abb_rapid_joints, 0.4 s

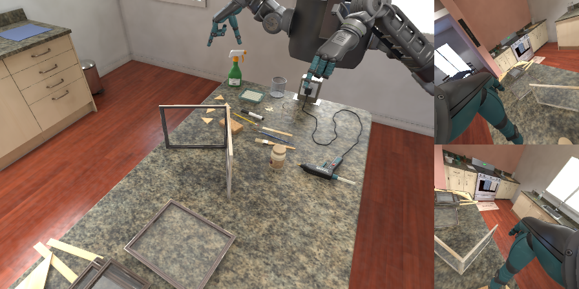R joints -4 122 33 127 -86 91 -76, 425 -328 449, 11 8 -99, 60 -80 0, 72, tips 15 -12 123, 16 105 124, 6 44 75, -10 40 67. L joints 87 26 -54 95 63 -91 42, 583 44 460, 6 -12 -99, -95 31 -9, 72, tips 15 12 123, 16 -105 124, 6 -44 75, -10 -41 66. Torso joints 472. Base. Camera 1332 104 834, -66 -34 -67, -45 89 0
T_ROB_R: MoveAbsJ [-3.9,121.9,33.0,127.3,-86.1,90.7,-76.0], vmax, fine, tool0;
T_ROB_R: g_MoveTo 72.0;
T_ROB_R: Set_thumb [15.1,-12.3,123.0];
T_ROB_R: Set_index [15.5,105.5,123.8];
T_ROB_R: Set_middle [5.9,43.9,74.6];
T_ROB_R: Set_ring [-10.2,40.2,66.5];
T_ROB_L: MoveAbsJ [87.2,26.1,-53.5,94.8,62.6,-91.2,42.2], vmax, fine, tool0;
T_ROB_L: g_MoveTo 71.9;
T_ROB_L: Set_thumb [15.1,12.3,123.0];
T_ROB_L: Set_index [15.5,-105.5,123.8];
T_ROB_L: Set_middle [5.9,-43.8,74.6];
T_ROB_L: Set_ring [-9.7,-40.6,65.9];
Set_torso [472.4];
Set_base [0.0,0.0,0.0];

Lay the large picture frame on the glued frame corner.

T_ROB_R: MoveAbsJ [-4.0,122.0,33.1,127.1,-86.1,90.6,-76.1], vmax, fine, tool0;
T_ROB_R: g_MoveTo 71.9;
T_ROB_R: Set_thumb [14.9,-12.0,123.1];
T_ROB_R: Set_index [15.7,105.6,124.2];
T_ROB_R: Set_middle [5.9,43.9,74.5];
T_ROB_R: Set_ring [-10.2,40.2,66.4];
T_ROB_L: MoveAbsJ [87.3,26.0,-53.5,94.6,62.6,-91.1,42.1], vmax, fine, tool0;
T_ROB_L: Set_thumb [15.0,11.9,123.1];
T_ROB_L: Set_index [15.7,-105.6,124.2];
T_ROB_L: Set_middle [5.9,-43.8,74.5];
T_ROB_L: Set_ring [-9.7,-40.6,65.8];
Set_base [58.7,-0.6,-2.3];
